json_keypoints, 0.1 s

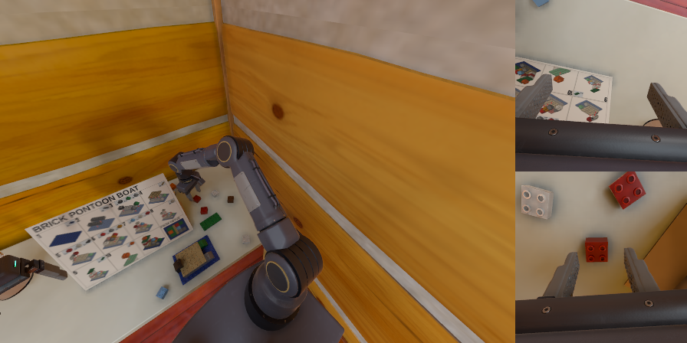R 619 -164 808, -1 0 -100, -43 90 1, 51. L 441 299 1031, 0 0 -100, 0 100 0, 110. Base. Camera 32 -54 1525, 50 -46 -73, -68 -74 0
{"right": {"points": [620.6, -164.3, 928.1, 634.8, -196.0, 807.8, 604.1, -131.8, 808.3]}, "left": {"points": [441.4, 298.8, 1151.3, 441.3, 363.9, 1031.4, 441.3, 233.9, 1031.2]}, "base": [0.0, 0.0, 0.000]}

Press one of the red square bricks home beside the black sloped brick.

{"right": {"points": [632.3, -165.7, 911.2, 644.9, -199.1, 791.2, 618.8, -132.9, 791.2]}, "left": {"points": [441.3, 298.8, 1151.2, 441.2, 363.9, 1031.3, 441.2, 233.9, 1031.2]}}
